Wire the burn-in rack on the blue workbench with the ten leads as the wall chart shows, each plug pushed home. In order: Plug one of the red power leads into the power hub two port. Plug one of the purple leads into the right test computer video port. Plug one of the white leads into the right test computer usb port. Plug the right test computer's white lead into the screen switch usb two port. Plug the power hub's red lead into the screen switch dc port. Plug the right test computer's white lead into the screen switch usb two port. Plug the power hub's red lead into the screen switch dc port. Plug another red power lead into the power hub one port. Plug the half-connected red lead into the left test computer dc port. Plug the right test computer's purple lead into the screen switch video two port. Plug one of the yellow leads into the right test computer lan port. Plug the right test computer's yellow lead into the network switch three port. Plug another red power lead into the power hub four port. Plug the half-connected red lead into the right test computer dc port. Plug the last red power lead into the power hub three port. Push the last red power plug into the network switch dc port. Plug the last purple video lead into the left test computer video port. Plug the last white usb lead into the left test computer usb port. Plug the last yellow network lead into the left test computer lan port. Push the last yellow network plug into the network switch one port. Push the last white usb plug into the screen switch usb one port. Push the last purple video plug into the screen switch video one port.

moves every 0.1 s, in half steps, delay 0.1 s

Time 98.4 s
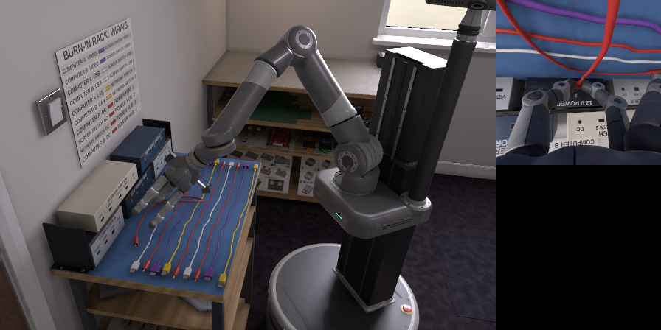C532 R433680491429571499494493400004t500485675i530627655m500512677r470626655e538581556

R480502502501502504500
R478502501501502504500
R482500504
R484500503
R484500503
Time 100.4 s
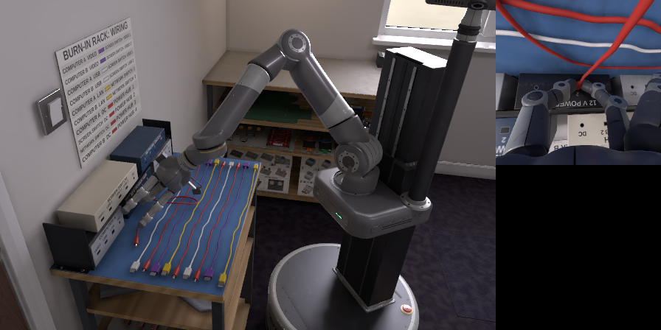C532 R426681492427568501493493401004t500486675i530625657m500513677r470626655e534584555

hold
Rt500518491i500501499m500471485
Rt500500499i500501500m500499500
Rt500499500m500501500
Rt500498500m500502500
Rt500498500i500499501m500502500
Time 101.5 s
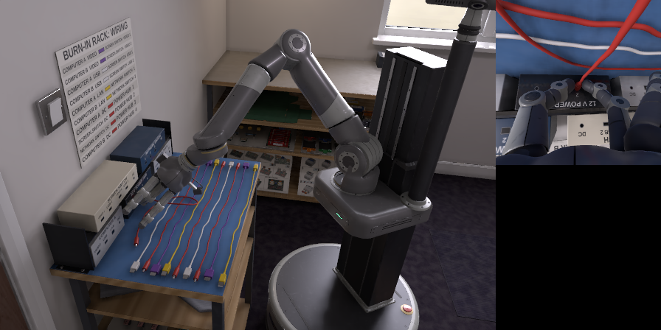C532 R427681492427569501493493400012t500481675i530624658m500517678r470626655e535584556

R538462494
R556452489t500499501i500504497r500499501
R564446490501502492500e558466502
R564440490503506478500i500503497e544482514
R556442491503508465500t500499500e526488504
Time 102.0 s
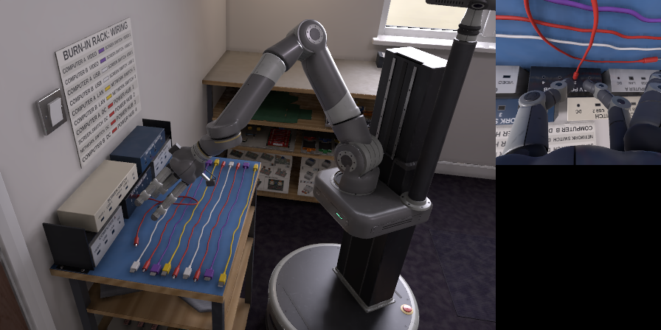C532 R440669490430571502492494401016t500480676i530624657m500518678r470625656e548575556

R544446489503508459500e511486485
R535454490501508458500e497492478
R524466491501508466500e489500484
R515478494501506479500
hold
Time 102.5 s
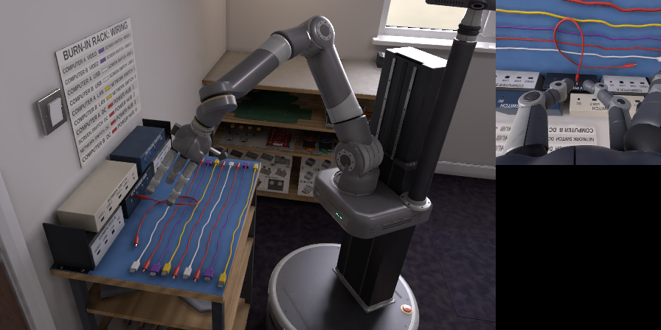C532 R451657488456589507484500401016t500479676i530625657m500518678r470625656e549573552

R503498499
R500500500
hold
Rt500498501m500503501
Rt500482506m500518505
Rt500456507m500544506
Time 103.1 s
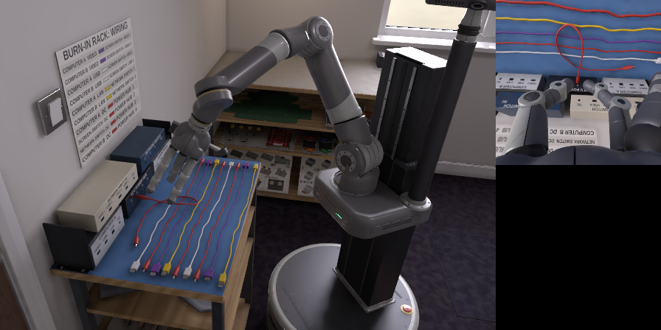C532 R452656488458590507483500401025t500475678i530625657m500524680r470625656e549573552

Rt500438501m500560501
Rt500444494m500553494
hold
Rt500482494
hold
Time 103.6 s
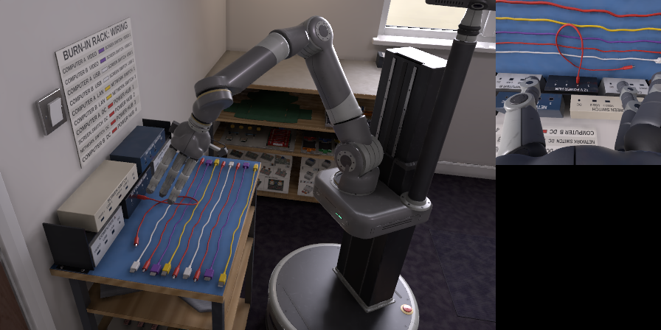C532 R451656488458590507483500401153t500410677i530625657m500589678r470625656e549573552

Rt500497499m500502500
R501500496499496497500t500507500m500492500
R499500489499492497500t500512500m500487500
R497502482499486497500
R498502474497480495500t500509499m500489500
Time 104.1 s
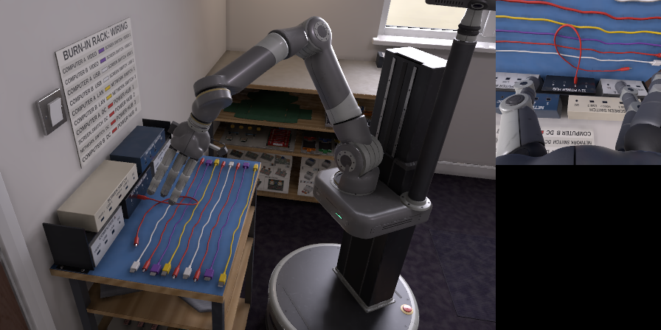C532 R451657486459591504490500401137t500418677i530625657m500578678r470625656e547574553

R497502470498476493500t500508499m500488500
R499502466499474491500t500507500m500488500
R498504461499470491500t500507500m500489500
R497504459499468491500t500507500m500488500
R496504456499468491500t500508500m500488500
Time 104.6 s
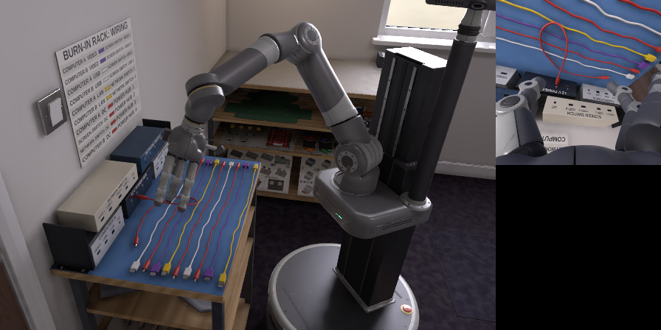C532 R451657476467594493516499401110t500428676i530625657m500561678r470625656e539580554

R496504456499468491500t500508500m500488500
R495504458499468491500t500509500m500488498e456530494
R497506457499468489500t500509499m500488492e455532489
R498508455501466490500t500510499m500488487e458528480
R496508454503466492500t500510500m500488485e461526472
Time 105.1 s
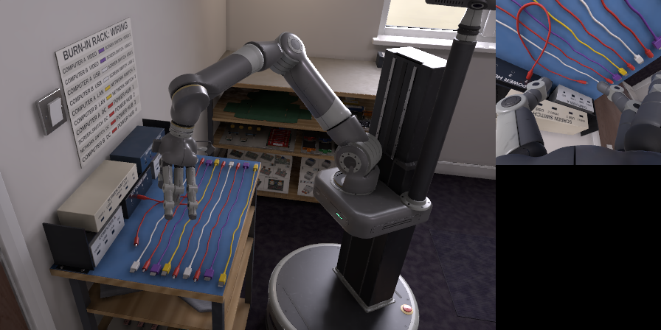C532 R450659463480597485546496412077t500440676i530625657m500540670r470625656e527587550

R496508456503468492500t500510500m500489490
R496510456503468491500t500510498m500490495
R496510456503468492500t500512491m500491499
R496512456504468493500t500512486m500487499
R497514457504468493500t500512485m500488500
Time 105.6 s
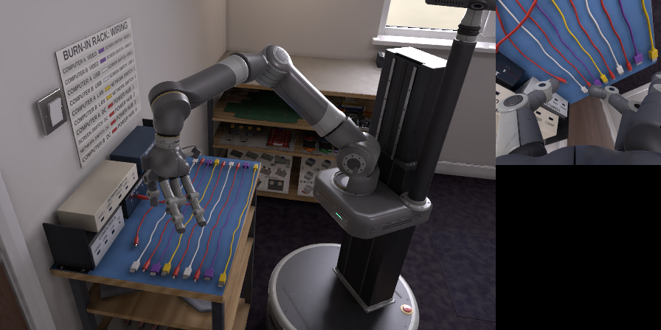C532 R449662451493598484571494430043t500458669i530625657m500524661r470625656e517594539

R496514454504468493500t500511489m500494499
R496514454506468494500t500508495m500496500
R496516454506468494500t500506499
R496518454508468494500t500505500
R496518456508468496500t500506501
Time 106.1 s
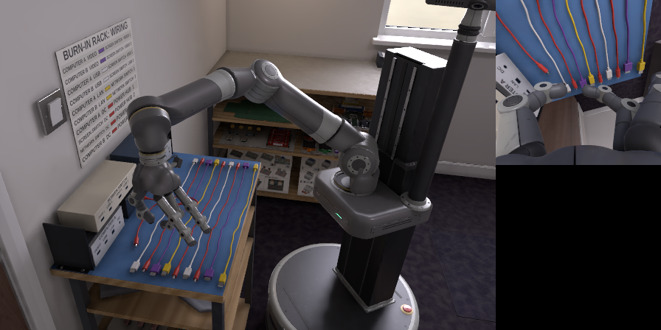C532 R448667438505599490591491459022t500471658i530625657m500516660r470625656e510601522

R496516454508466496500t500507500
R497516457508468496500t500506500e485532430
R499520460508472496500t500506500
R500528468505478497500t500505500
R499530478504484499500t500505500
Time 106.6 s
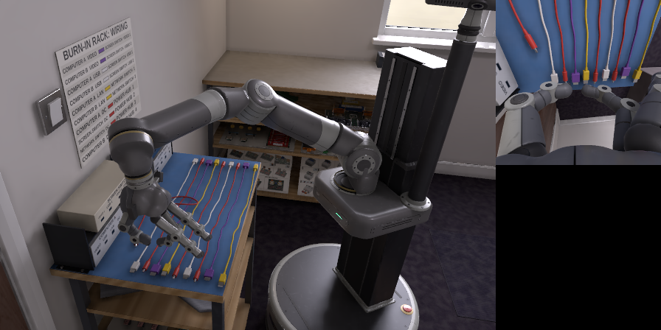C532 R448672428511599497598489482014t500479658i530625657m500516660r470625656e506609504

R498530493t500502499i500499501m500496498r500499501
R501526498t500502500i500501500m500499500r500500501
R499520502
R500512500m500502501
Rt500501500i500499501
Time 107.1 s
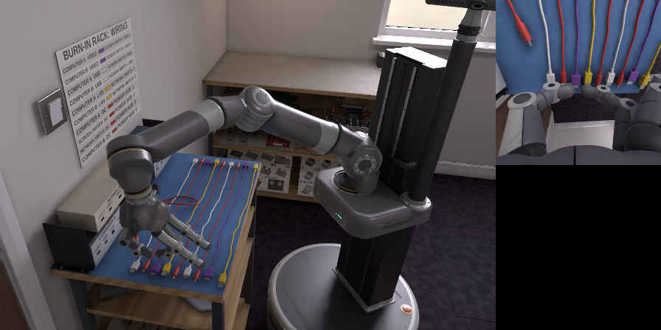C532 R448678427511599499598489485010t500481658i530625657m500515660r470624658e505611502

R500500500m500501500
Rr500501499
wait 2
R503512518r500502498
R505524535
R506530546
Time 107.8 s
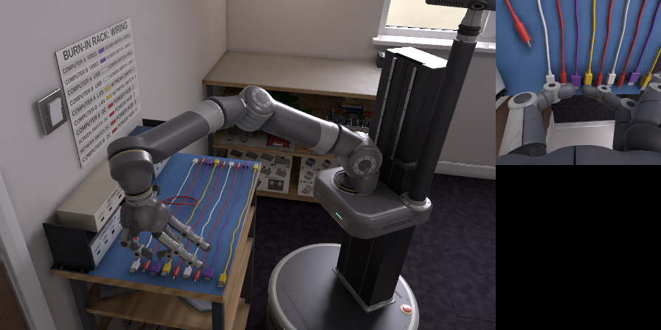C532 R448680429510599499598490485010t500482658i530624657m500515660r470623659e505611507

R508532540
R504534525e491512535
R501532509
R500520500
R500506500
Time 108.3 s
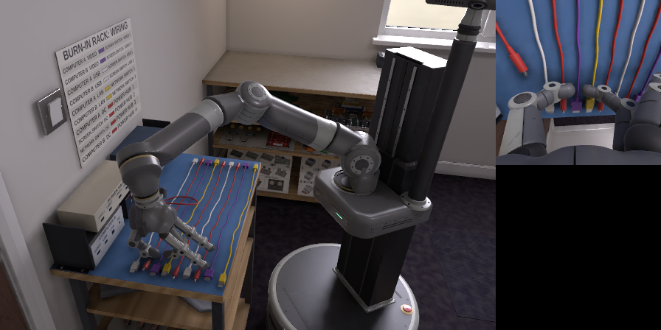C532 R449689436510599499598490485010t500483657i530624657m500516660r470623659e503612515

hold
hold
Rt500503501m500496500r500502498
Rt500504501m500495500
Rm500495500
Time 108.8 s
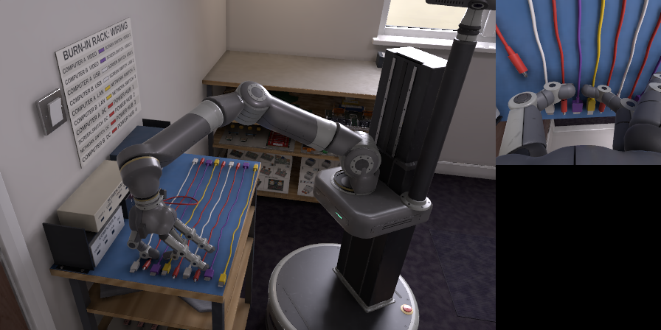C532 R449689436510600499598490485007t500483658i530624657m500514660r470622659e503612515

Rt500499500m500495500
Rm500495500
Rm500495500
Rm500495500
Rt500501500m500499499
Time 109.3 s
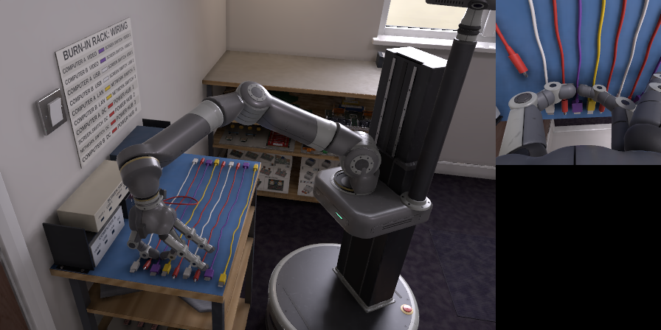C532 R449689436510600499598490485000t500483657i530624657m500507660r470622660e503612515

Rt500504499i500498501m500496497r500501499
Rt500506499i500494505m500494496r500497503
Rt500506498i500493506m500493496r500493506
Ri500492506r500491507
Ri500492506r500492506
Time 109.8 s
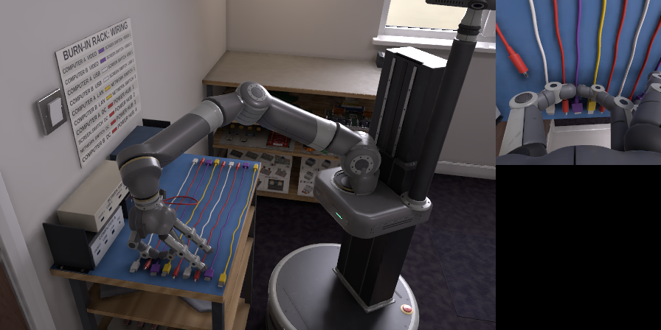C532 R449689436510600499598490485000t500485657i530619662m500505660r470617664e503612515

Ri500492506r500493505
R502488501i500492505
R501466498i500492505r500493505
R497462478499502497500i500493504m500494497r500494504
R493474451500504494500t500503499i500493504m500496498r500497502
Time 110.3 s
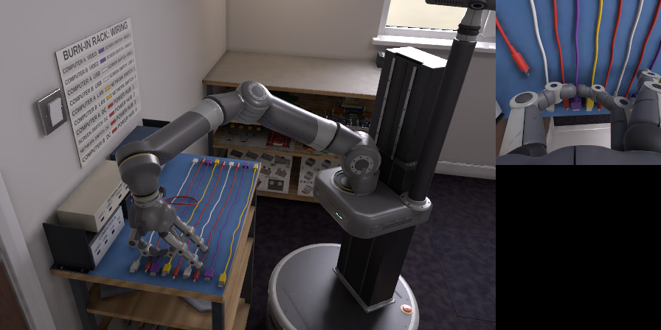C532 R449684436511599498598489485000t500485657i530606671m500505660r470609670e504611512

R490502440500502494500i500495502r500500499
R491524444t500504499i500496502m500494497r500500499
R492526460t500505498i500496502m500493496r500498501
R494518468t500504498i500496502m500494496r500493504
R497510482i500497501m500494497
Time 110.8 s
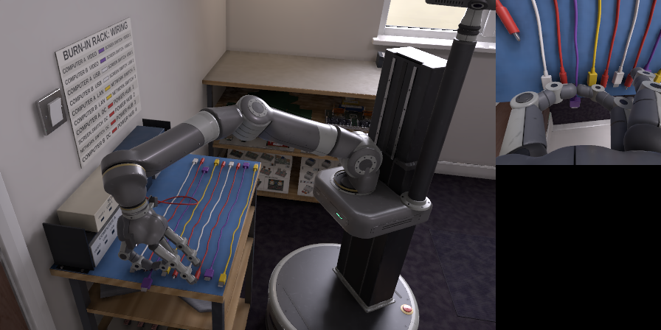C532 R447686422515599498598485484000t500485658i530598675m500506660r470606671e503618496

Rt500503499i500502499m500496498r500497501
Ri500505497r500501499
Ri500506497r500503498
Ri500505497r500504498
Ri500504498r500504498
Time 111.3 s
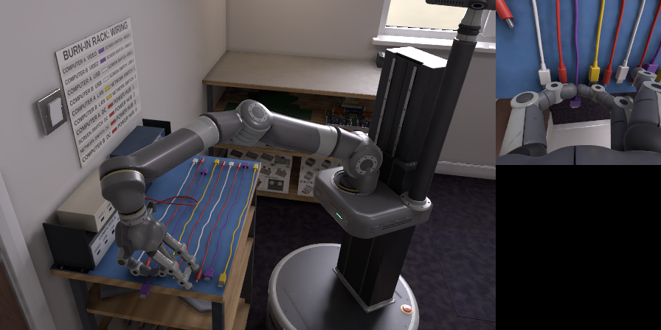C532 R447687421514599498598486484000t500486658i530602672m500506661r470603672e503618495

Ri500503498r500503498
Ri500503499
R500500500i500502499r500502499
Rt500502499i500503498m500497498r500503498
Rt500499499i500509494m500504499r500510494
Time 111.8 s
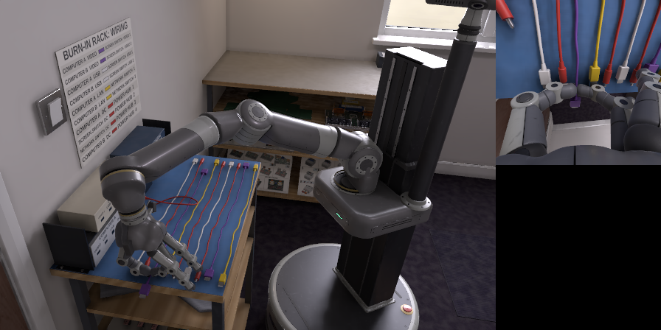C532 R447687421514599498598486484000t500486658i530607670m500506661r470607670e503618496

Rt500496499i500515489m500510499r500515489
Rt500495500i500514489m500511500r500515489
Rt500494500i500510492
Rt500495501i500505496
hold
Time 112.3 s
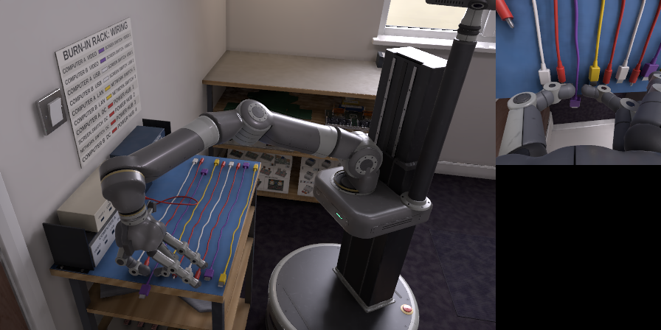C532 R447687421514599498598486484013t500481657i530625657m500517660r470624657e503618496

hold
R498488499
R499470497
R496456482502500507500t500501500
R492454460503500516500e518490459
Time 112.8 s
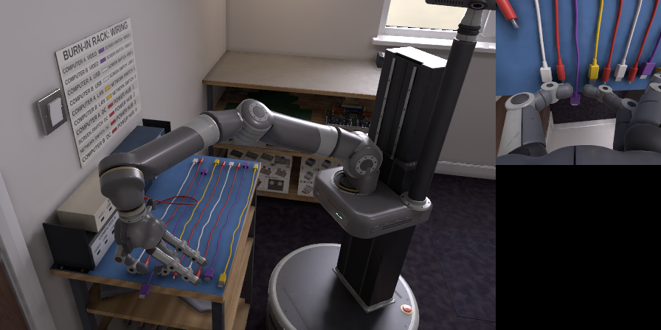C532 R446683420513599498598487484016t500479658i530625657m500517660r470624657e505616493

R489464452503500518500
R490476461503500516500
R493486477503500511500
R497494489
hold
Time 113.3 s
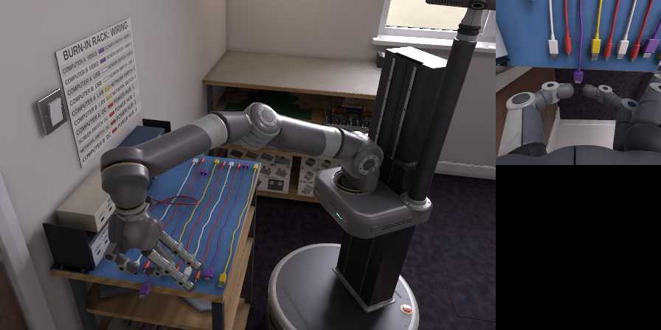C532 R444675410500600500599500483014t500480658i530625657m500517660r470625657e509616484

hold
hold
Rt500497504m500504503
Rt500480516m500520514
Rt500455521m500547520
Rt500439514m500562513
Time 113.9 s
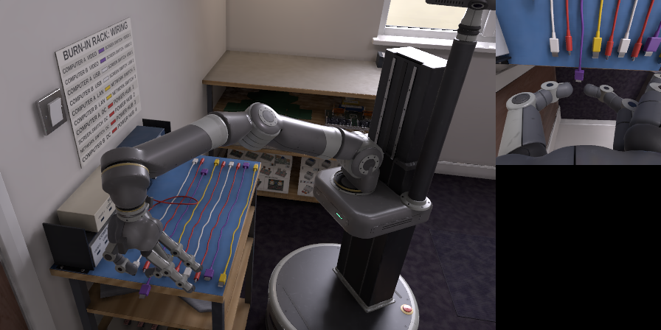C532 R444675410500600500599500483037t500470668i530625657m500530671r470625657e509616484

Rt500450505m500546504
Rt500470498m500529497
Rt500483496
Rt500492497
Rt500496498m500501499
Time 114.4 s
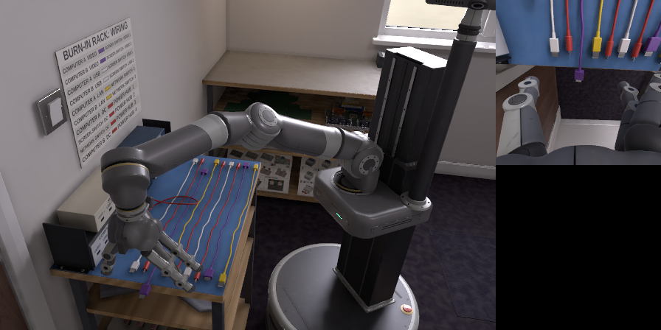C532 R444675410500600500599500484153t500409677i530625657m500590678r470625657e509616484

R499500502498500499500t500507499m500491500
R499500502496500501500t500511500m500488500
R499502502494500500500t500511499m500489499
R501502503492500499500t500509499m500490499
R499504504490500499500t500507500m500489500
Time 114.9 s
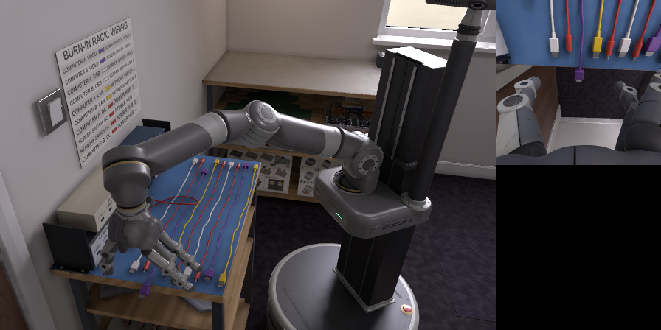C532 R444676411500600497599499484133t500420676i530625657m500577678r470625657e507615488

R498504506488500498500t500506500m500488500
R501504504486498497500t500506500m500488500
R501504504485498499500t500507499m500488500
R501504504485500499500t500508499m500488500
R498506506484500497500t500508500m500488500
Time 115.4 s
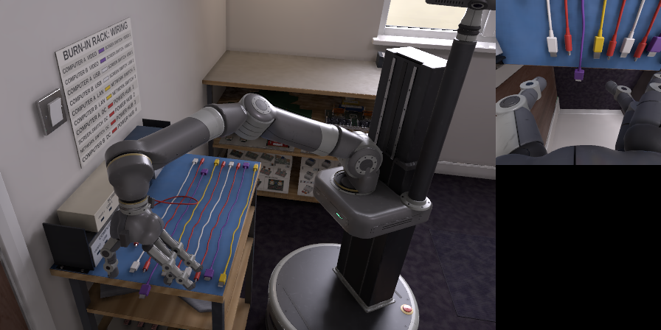C532 R444677411501599485599497485106t500430676i530625657m500559678r470625657e504614500

R498508506482500496500t500509500m500488500
R498508506482500498500t500509500m500488500
R500506506482500498500t500510500m500488500
R500506506484500499500t500510500m500488500
R500506506484500499500t500510500m500488500e487522546
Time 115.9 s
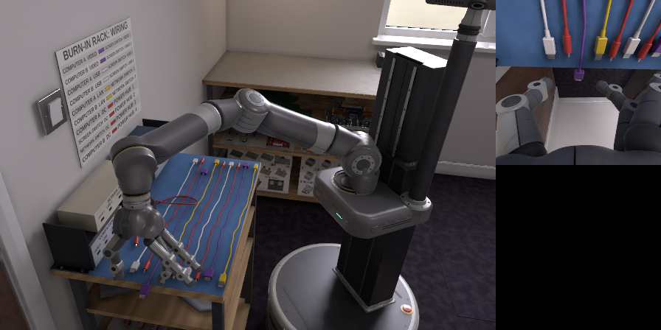C532 R443679413503595470599492485075t500442676i530625657m500541678r470625657e501616513

R498506506484500497500t500510500m500488500
R498506506486500497500t500512500m500495500
R501504504486500497500t500512500m500495500
R501504503488502498500t500512500m500497500
R499504504490502499500t500512500
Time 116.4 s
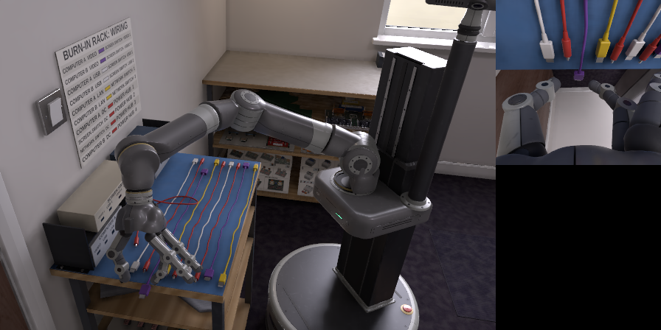C532 R443680413505590457598488486047t500458676i530625657m500528678r470625657e499622523

R501504503492500499500t500512500
R499502504492500499500t500505499i500499501m500491498r500499501
R499502502494500500500t500514495i500496503m500476491r500495505
R499502502496500499500t500504499i500499500m500497499r500499500
R500502500496500499500t500501501i500501499m500509503r500501499
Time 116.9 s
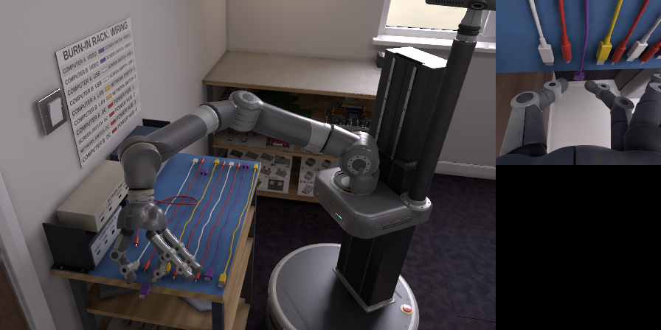C532 R443681414504587451598487486016t500473674i530622659m500512673r470623659e498624527

Rr500505496
Ri500502499r500503497
Rr500503497
Rm500501500
hold
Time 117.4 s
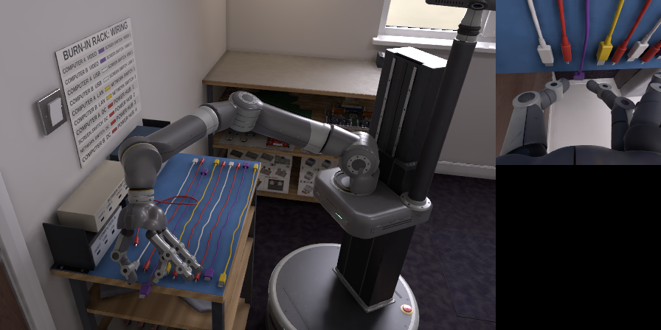C532 R443681414505586450598487487031t500471676i530624658m500526678r470624657e498625528

hold
R504512499
R507524498498500499500
R507528498497500501500
R506522500497500501500
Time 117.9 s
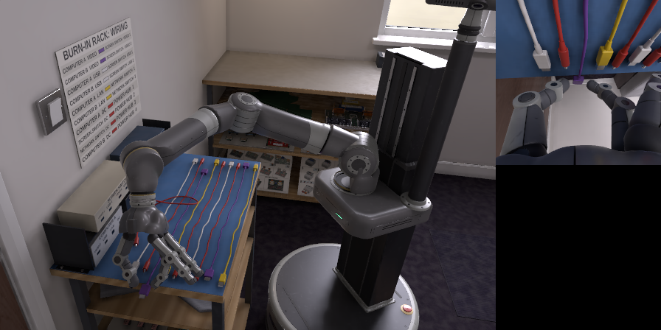C532 R444685413505586449598487487031t500471676i530624658m500526678r470625657e498626529

R504512501
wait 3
Rt500501500
hold
hold
R501506503
R501508503
hold
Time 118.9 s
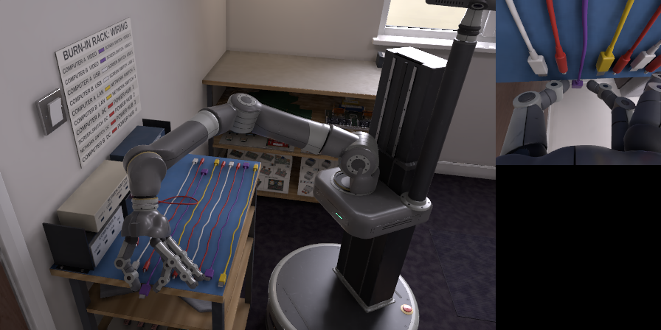C532 R445687413504586448598488487031t500472676i530624658m500526678r470625657e498627530

hold
Rt500504500m500496500
Rt500505500m500495500
Rm500495500
Rt500505500m500495500
Rt500506500m500495500
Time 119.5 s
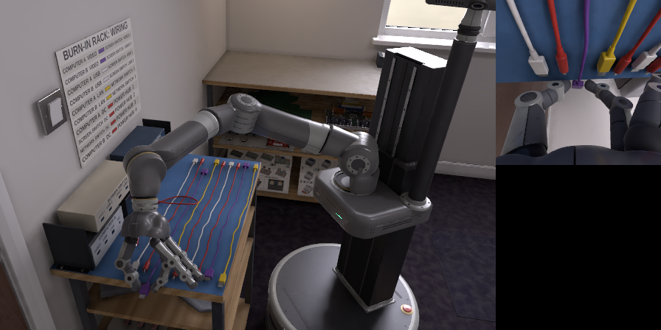C532 R444687413504586448598488487023t500474676i530624658m500520678r470625657e498627530

Rm500495500
Rt500506500m500494500
Rt500508497m500489496r500499501
Rt500522490i500498502m500469484r500494505
Rt500535482i500494505m500453469r500493506
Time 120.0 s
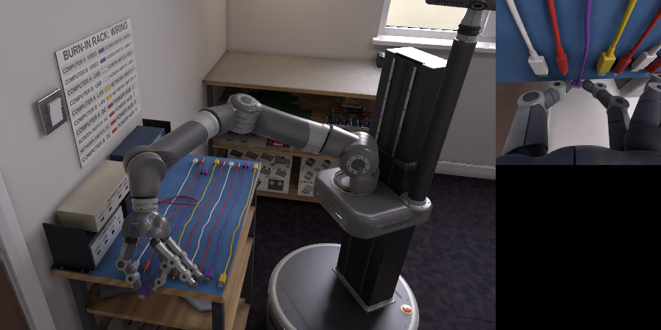C532 R444687413504586448598488487016t500477676i530623658m500516678r470623658e498627530

Rt500538479i500491508m500450465r500492506
Rt500538479i500491507r500492506
Rt500537480i500492506m500450465r500492506
Ri500492506m500449465r500492505
Rr500492505
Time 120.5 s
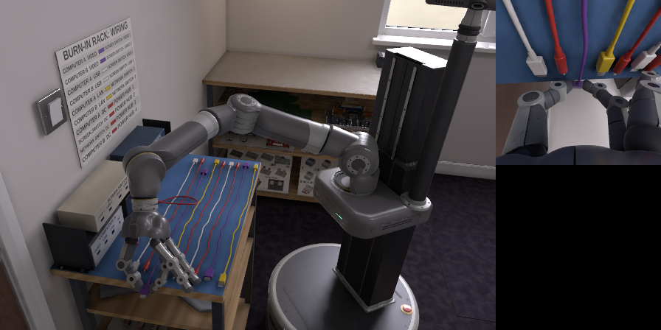C532 R445687413505586448598487487014t500479675i530612668m500516677r470611668e498627530

Ri500506495r500509493
Ri500513489r500517488
Ri500515487
Ri500514487r500509492
Ri500507494
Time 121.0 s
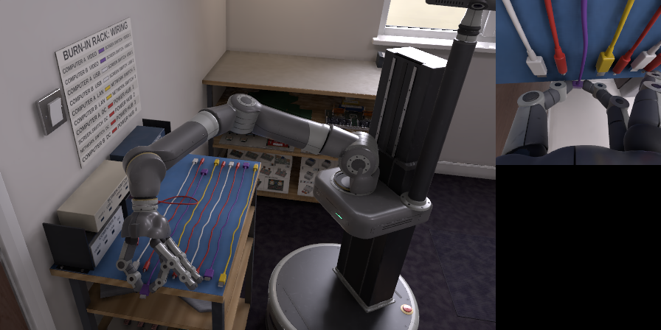C532 R445687413505586448598487487014t500479675i530621660m500516677r470624657e498627530

Ri500501499
Ri500499501
hold
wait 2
R500480506502502501500
R499454508
